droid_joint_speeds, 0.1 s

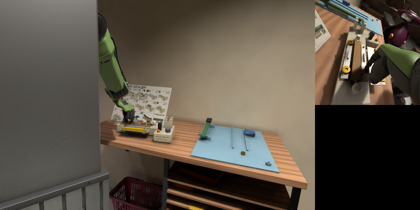R joints 28 33 56 -114 141, 406 -524 897, 3 -12 -99, -95 -31 1, 6, tips 12 31 124, 17 59 125, 6 45 63, -10 43 56. Torso joints 820. Base. Camera -594 62 1235, 76 -61 -20, -62 -78 4

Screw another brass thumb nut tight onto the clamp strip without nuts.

[-0.01, 0.00, 0.02, 0.00, 0.07, 1.00, 0.000, 0.000, 0.000, 0.000, 0.000, 0.000, 0.000, 0.000, 0.000, 0.000, 0.000, 0.000, 0.000, 0.000, 0.000, 0.00]
